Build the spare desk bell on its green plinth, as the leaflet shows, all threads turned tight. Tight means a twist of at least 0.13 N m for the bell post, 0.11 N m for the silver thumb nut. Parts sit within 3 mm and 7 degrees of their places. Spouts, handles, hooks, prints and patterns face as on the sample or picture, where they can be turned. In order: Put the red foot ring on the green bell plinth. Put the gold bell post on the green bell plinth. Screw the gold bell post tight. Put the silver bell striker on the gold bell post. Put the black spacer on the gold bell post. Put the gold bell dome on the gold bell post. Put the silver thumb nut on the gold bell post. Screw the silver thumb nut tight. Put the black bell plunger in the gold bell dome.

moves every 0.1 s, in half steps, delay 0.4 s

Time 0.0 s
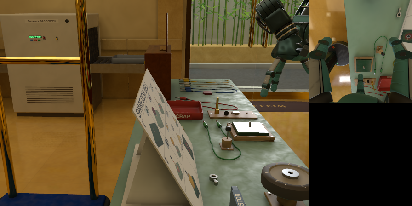C517 R595555465494599490415500552148t500416653i573542653m427542653e627519525

hold
R497502506496500504500t500506500i495497500m505497500
R494504518489500509500t500512500i490494500m510494500
R485510533480498518500t500511500i490494500m510494500
R476516548470496527500t500509500i491495500m509495500
R462524567464496541500t500506500i491495500m509495500
R449530584461494553500t500505500i491495500m509495500
R440532593471492558500t500505500i491495500m509495500
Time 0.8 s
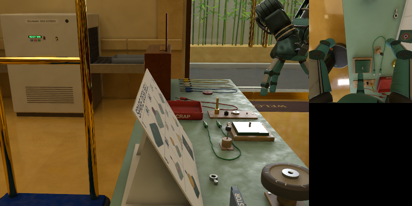C517 R594556467489598485415499552133t500425653i565537653m435537653e628522527

R436530595485492555500t500507500i491495500m509495500
R434530595500494548500t500508500i490494500m510494500
R434528595513494539500t500508500i490494500m510494500
R435526597523494530500t500508500i490494500m510494500
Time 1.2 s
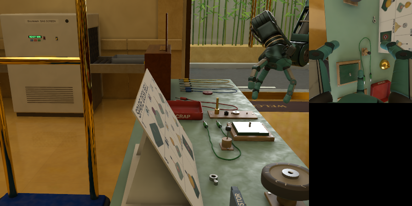C517 R584561482460582459415484550111t500433653i554531653m446531653e637539545

R439522601530494523500t500508500i496498500m504498500
R445516606534496519500t500508500i495497500m505497500
R448510608537496517500t500510500
R454506610539494515500t500503499i494497499m506497499
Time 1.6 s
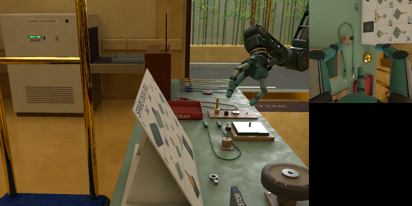C517 R569566503438566458422456545087t500443653i543525653m458525653e646546560

R460506613541492514500t500514497i480488494m520488494
R468506614541492512500t500504500i499500500m500500499
R474506616543492512500t500510499i493496498m507496498
R480504619545492510500t500497501i510506502m490506502
